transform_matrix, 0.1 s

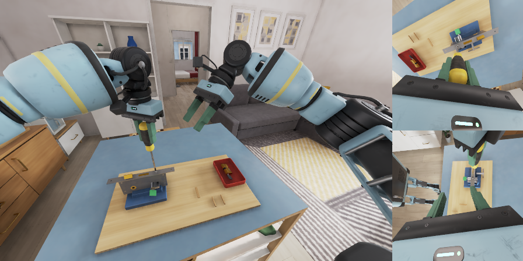R 523 -120 338, -14 64 -75, 98 21 0, 58. L 569 15 280, 1 0 -100, 61 79 0, 29. Base. Camera 195 -27 508, 82 -26 -51, -30 -95 0
right matrix: -0.159 0.978 -0.136 0.523 0.736 0.209 0.644 -0.120 0.658 0.003 -0.753 0.338; gripper: 0.058
left matrix: -0.791 0.612 0.006 0.569 0.612 0.791 -0.003 0.015 -0.007 0.001 -1.000 0.280; gripper: 0.029
base: 0.000 0.000 0.000

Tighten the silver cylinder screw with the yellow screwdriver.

right matrix: -0.159 0.978 -0.136 0.523 0.736 0.209 0.643 -0.120 0.658 0.003 -0.753 0.337
left matrix: -0.981 0.194 0.007 0.569 0.194 0.981 0.001 0.014 -0.007 0.002 -1.000 0.280; gripper: 0.000
